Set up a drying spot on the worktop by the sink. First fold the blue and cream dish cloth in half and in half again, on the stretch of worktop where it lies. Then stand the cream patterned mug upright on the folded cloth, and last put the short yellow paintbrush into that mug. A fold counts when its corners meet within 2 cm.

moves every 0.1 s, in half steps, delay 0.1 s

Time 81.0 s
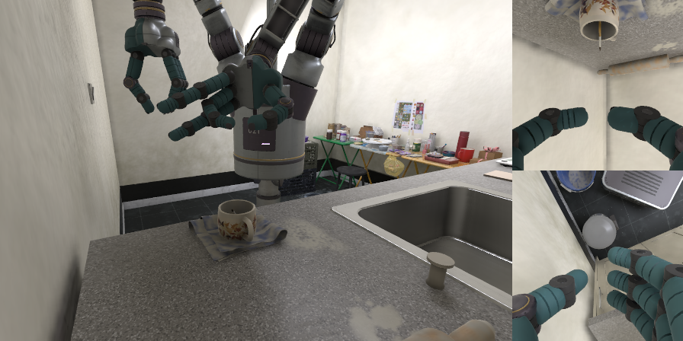C516 R424510464500600499600500502028t500471732i537527734m500527734r463527734e419346546 L493518389487550415599500485025t500528708i537343713m500475711r463342712e566382456

Li500494494r500496496
Li500494494r500496496
Li500496496r500496496
Lr500496496
Lr500496496
Li500496497r500495496
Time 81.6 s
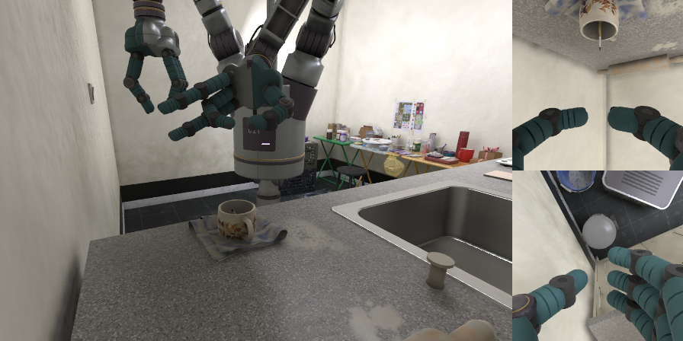C516 R424510464500600500600500502028t500471732i537527734m500527734r463527734e419346546 L493518389487550414599500485025t500528708i537345714m500475711r463346715e566382456

Lr500494495
hold
Li500494494r500494494
Li500494494r500494494
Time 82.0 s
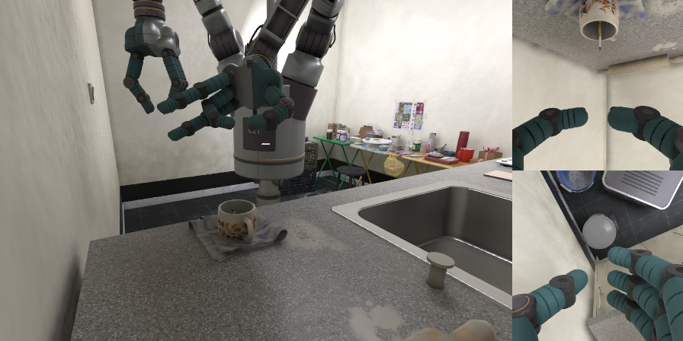C516 R424510464500600500600500502028t500471732i537527734m500527734r463527734e419346546 L493518389487550414599500485025t500528708i537343713m500475711r463344714e566382456

Li500494494
Li500496496r500493494
Lr500493494
Li500496496
Li500496497r500494494
Lr500494494
Lr500494494
Li500494494r500496496
Li500494494
Li500494494r500496496
Li500496496r500496496
Lr500496496
Li500496497r500496497
Li500491492
hold
Li500494494r500494494
Li500494494r500494494
done
